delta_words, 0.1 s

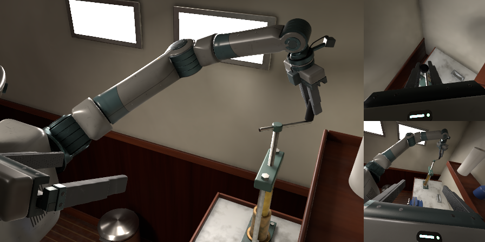R -151 333 401, 50 49 72, 84 -8 -53, 128. L 405 491 895, 41 90 13, 29 0 -96, 26. Camera 1921, 0 52 86, 100 0 0

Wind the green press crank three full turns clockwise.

R left 1 L right 2 down 1 near 35 cw 1 close 25
